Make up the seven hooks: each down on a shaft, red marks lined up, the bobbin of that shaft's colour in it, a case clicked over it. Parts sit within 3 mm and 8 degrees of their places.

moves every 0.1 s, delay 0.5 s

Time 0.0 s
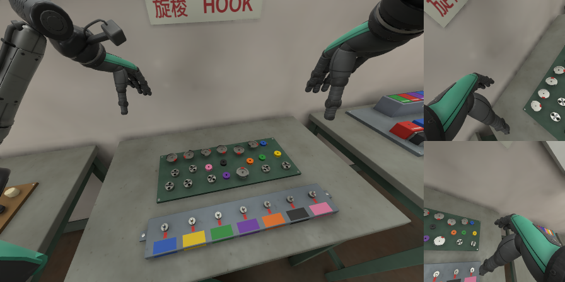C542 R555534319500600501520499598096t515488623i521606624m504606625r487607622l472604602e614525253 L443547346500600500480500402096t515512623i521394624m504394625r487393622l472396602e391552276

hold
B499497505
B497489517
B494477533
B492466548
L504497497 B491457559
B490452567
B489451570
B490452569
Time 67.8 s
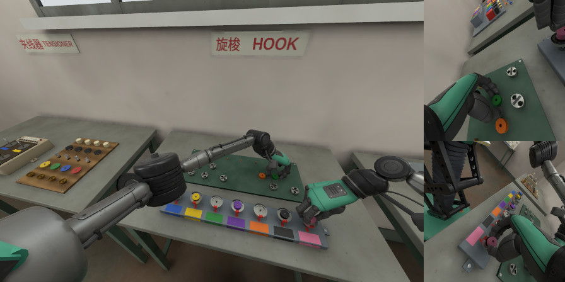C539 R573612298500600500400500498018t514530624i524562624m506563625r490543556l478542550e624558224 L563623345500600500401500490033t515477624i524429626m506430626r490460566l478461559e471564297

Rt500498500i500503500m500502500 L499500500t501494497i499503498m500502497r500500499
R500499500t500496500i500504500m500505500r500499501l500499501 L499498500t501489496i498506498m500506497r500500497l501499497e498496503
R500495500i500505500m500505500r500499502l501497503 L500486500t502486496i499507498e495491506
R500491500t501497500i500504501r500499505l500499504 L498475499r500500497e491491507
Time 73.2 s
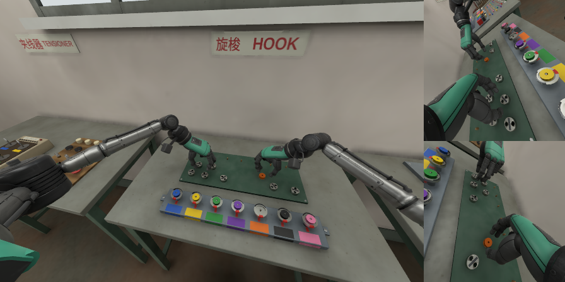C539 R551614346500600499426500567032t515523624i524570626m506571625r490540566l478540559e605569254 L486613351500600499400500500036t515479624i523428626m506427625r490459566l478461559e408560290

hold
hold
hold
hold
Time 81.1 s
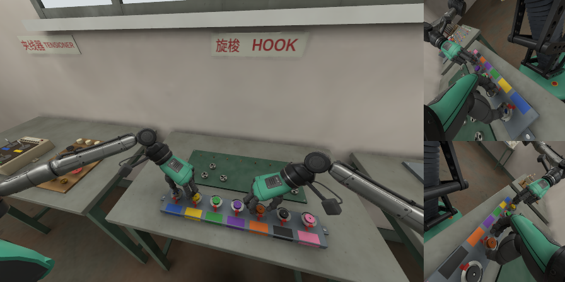C538 R537613306500600500400500498036t515521625i524573626m506572625r490541566l479539559e612569245 L473611318498600502408497540036t516479624i524428626m507428626r490459566l479461560e390557276

R499494502 L499500500
R503492506500501500500 L501491505497503497500t499500500e502498504
R510492515500503500500 L508488515498511497500e515503517
R520495524500506500500 L516491526499520498500t501501499
R529498535500510500500 L524497538500529499500
R534503542500512500500 L528503546500534500500
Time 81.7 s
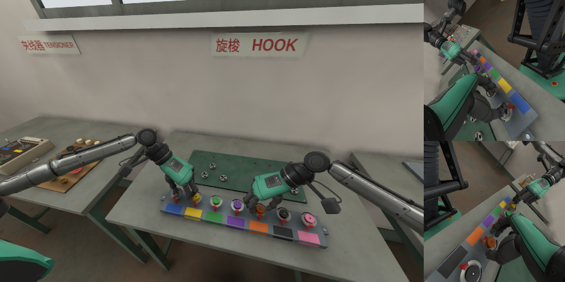C539 R537612307500600500400500498036t515521625i524573626m506572625r490541566l479539559e612569245 L472610318497600502409497540036t515478625i524428626m507428626r490459566l479461560e390557276

R533510543500511500500 L529513546500535501500
R529514538501510500500 L525520541501532501500
R522512528501508500500 L519518530501525500500
R515508518501506500500 L512512520501516500500
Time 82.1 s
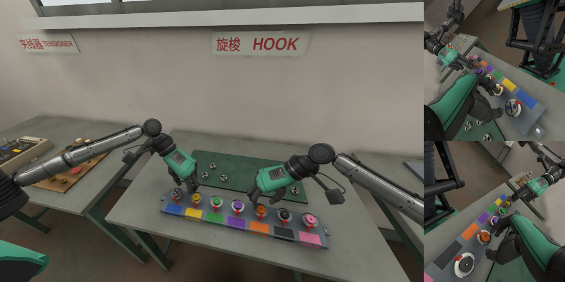C539 R541609312500600500400500503036t515521625i524573626m506572625r490541566l479539559e612568246 L476607323500600500416500554036t514478625i524428626m507428626r490459566l479461560e397559282

R507504508 L505505510501508501500
hold
hold
L499501500501500500500
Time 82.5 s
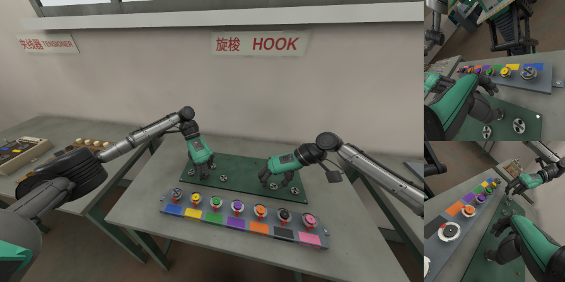C539 R554612329500600499402500519036t515521625i524573626m506572625r490541566l479539559e609568250 L486612341501600499450501587036t515479625i524428626m507428626r490459566l479461560e427561299

hold
hold
R500500500
L500500499
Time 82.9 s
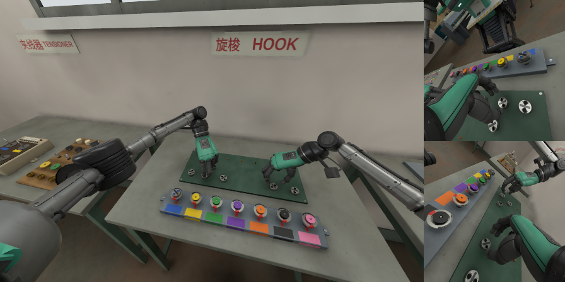C539 R558615334499600500403499524036t515521625i524573626m506572625r490541566l479539559e608568252 L490615347500600499464501593036t515479625i524428626m507428626r490459566l479461560e440559303

hold
hold
hold
hold
R500500498
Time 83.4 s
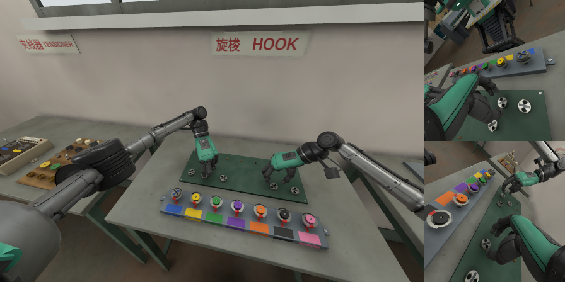C539 R558615334500600500403500524036t515521625i524573626m506572625r490541566l479539559e608568252 L490615347500600500464500593036t515479625i524428626m507428626r490459566l479461560e439559303

hold
hold
R500499499
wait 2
R500516500 L500515500
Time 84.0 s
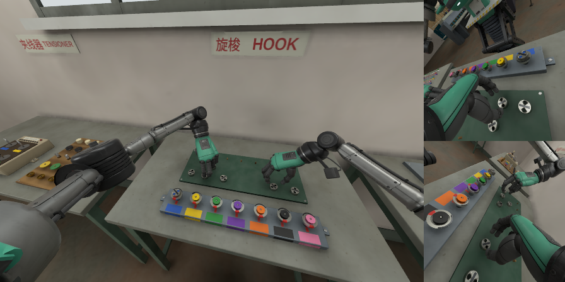C539 R558615334500600500403500524036t515521625i524573626m506572625r490541566l479539559e608568252 L490615346500600500464500593036t515479625i524428626m507428626r490459566l479461560e439559303

R500530500 L500528500
R500525499 L500524500
R501508500
hold
hold
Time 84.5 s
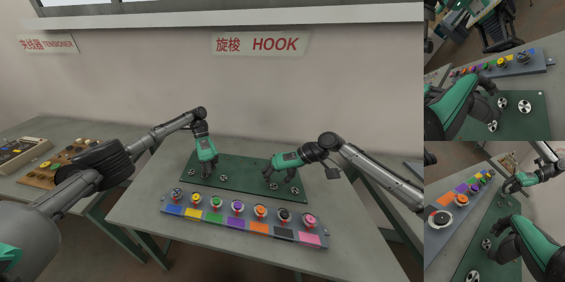C539 R558615333500600500403500524036t515521625i524573626m506572625r490541566l479539559e608568251 L490615347500600500464500593036t515479625i524428626m507428626r490459566l479461560e439559303

hold
hold
R500500500500499500500t500506500i500493500m500494500 L500500500500501500500t500494500i500507500m500506500
R500499500500498500500t500512500i500488500m500488500 L500500500500502500500t500488500i500513500m500512500
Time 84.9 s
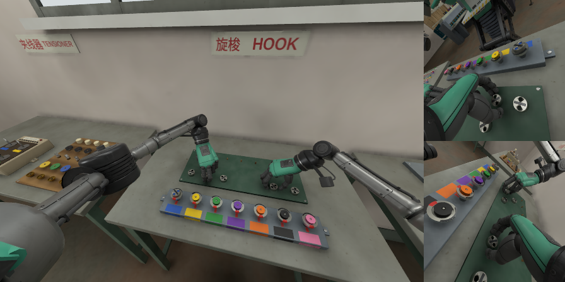C539 R558623333500600500403500524036t515522625i524573626m506572625r490541566l479539559e606571251 L490623347500600500464500593036t515479625i524428626m507428626r490459566l479461560e442562302

Rt500512500i499487500m500488500 Lt500488500m500512500
Rt500504499i499498499m500498499 Lt501496499i500503499m500501499
Rt501510496i499499498m500498497r500500498l500500498 Lt501490497i499502498m499501498r500500498l500500498
R500499500t501515495i499498498m499496497r500500497l501500497 L500498500t502485495i499504497m499504496r500500497l501500497
R500487500t501513496i499496498m499495497e504493502 L500486500t502487496i499506498
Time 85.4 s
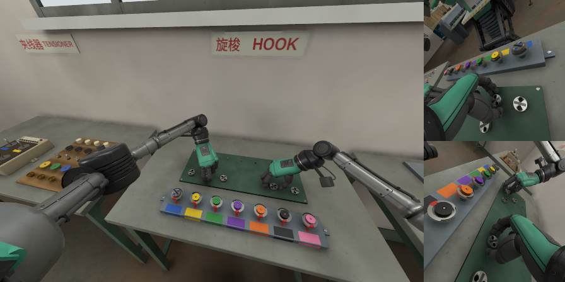C539 R558623333500600500403500523030t515524625i524569626m506569626r490541566l479539559e606571251 L490623347500600500465500594030t515476625i524431626m507431626r490459566l479461560e442562302

R500473498i499493498m500492497r500500497l501501498 L500473498500499499500t501489497i499508498m500507498r500500497l501499497e486491503
R500464487503497502500r500500497l501500498 L503465486501492496500r500500497e465495497
R499465473505494505500l500500498 L505466473502483493500l500500498
R499477461508492507500t500512497i499494499r500500497l500500498 L507477459502474490500t501487497i499508498m500507498r500500497l500500498
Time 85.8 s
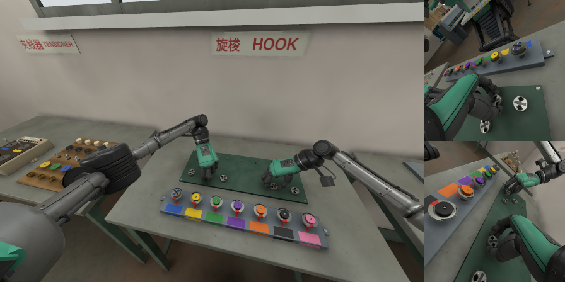C539 R558623333500600500402500522024t515528624i524566625m507567625r490541565l478539558e606571251 L490623347500600500466500594024t515473625i524434626m506433626r490459565l478461559e442562302

R498492453510491508500 L509491450501469487500l500500498
R498499450511490508500r500501497l500501498 L511499447499466484500r500499497l500499498
R499501449511490509500 L512501447498466483500t501486496l500499498e439507453
R499502457509491507500 L510501454497472485500
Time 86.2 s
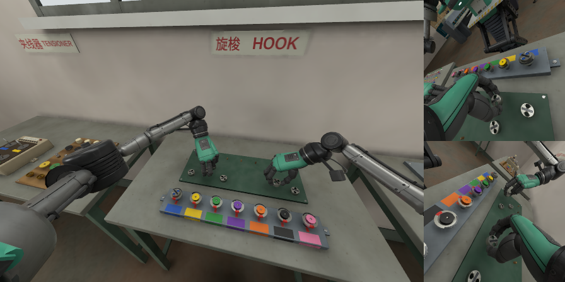C539 R558612330498600503402497519023t515528624i524565625m507566625r490541561l479540555e610568250 L491612343503600501459500591023t515472624i524435625m506434625r490459561l479460555e435559302

R499503468507494505500r499501498l500501499 L508501465497479488500r500499499l500499499
R499502483504496503500 L505502481497488493500
L502502493498495497500
Li498507498r499499499
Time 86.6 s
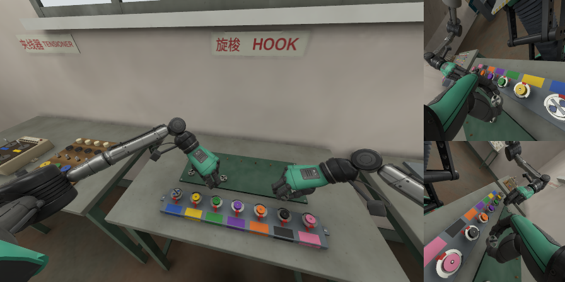C539 R557608312485598516401485505023t515528624i524565625m507566625r491541558l479540553e620565232 L496608324520598508424510564023t515473624i524436625m506434625r490459558l479460553e409566289

hold
R500500499
hold
hold
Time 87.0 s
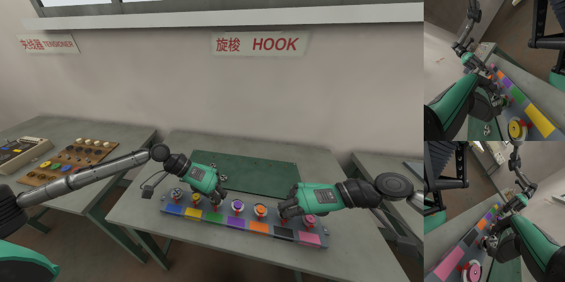C539 R557608300478595524403478495023t515528624i524565625m507566625r490542556l478541551e625560218 L499608312530595512412523542022t515473624i524436625m506434625r490458557l478458551e394565276

Lt501489498i499506499m500505498l500500499
Lt500490498i499505499
hold
hold
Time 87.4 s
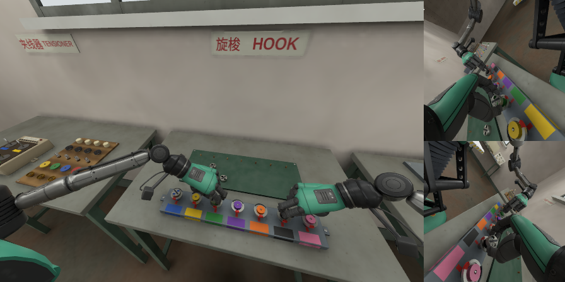C539 R557608300478595523403478495023t515528624i524565625m507566625r490542556l478541551e624560218 L499608311530595511412523542023t515473624i524435625m506434625r489457556l478458551e394565275

R500503501 L501502500
R499508502500500501500 L502506500
R498508503499500500500 L504507500
R496503504 L506504502500500502500
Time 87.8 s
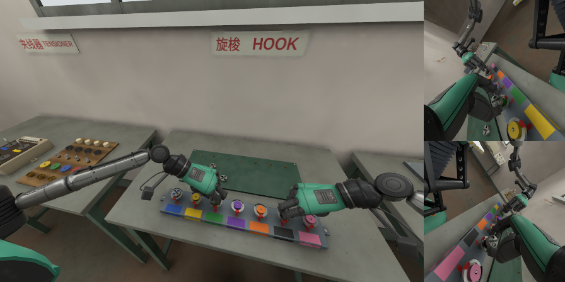C539 R557608300478595523403478495023t515528624i524565625m507566625r490542556l478541551e624560218 L499608311530595511412523542023t515473625i524435626m506434625r489457556l478458551e394565275

R495500505495500495500 L506501503498500508500t501488497i499506498
R496500505489500489500e495504524 L506500503495500514500
R497501504485500485500 L506500502493500518500
R497502504485500485500 L504502502492500520500t502487497
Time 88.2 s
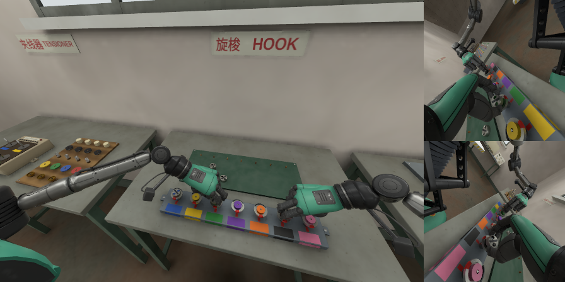C539 R556611301477595523403477495023t515528624i524565625m507566625r490542556l478541551e624561218 L500610311530595511412523542023t514473624i524435626m506434625r489457556l478458551e394566275

R498502502489500489500 L502502501495500515500t502485496i499507498m500506498
Lt502487497i499506499
Lt501490498i499505499m500505499
L500499499500500500500
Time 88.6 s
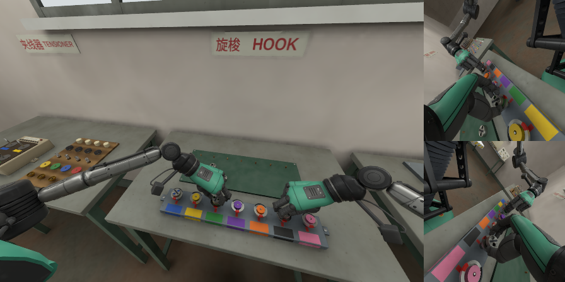C539 R555611302487598513401488497023t515528624i524565625m507566625r490542556l478541551e622563224 L502611312517598506410513541023t514473624i524436625m506434625r489457556l478458551e399567280

Lm500505498
hold
Rt500511498i500495499m499494499r500501500 Lt501491498m500504498
R500501500t500504499i500498499m500498499 L500500500t500496499i500502499m500502499
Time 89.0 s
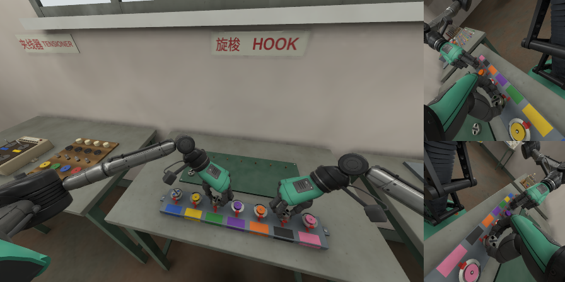C539 R555612302500600500400500498023t515528624i524565625m507566625r490542556l478541551e619565233 L502612312500600500409500541023t515473624i524435626m506434625r489457556l478458551e407567287

R500501499t500499500i500501500m500500499r500499500 L499501499t500501500i500499500m500500501
Rm500501500r500499500 Lt500501500m500499500
Rt500499500i500502500m500502500 Lt500501500i500498500m500498500
Rt500498500i500503500m500503500 Lt500502500i500497500m500497500
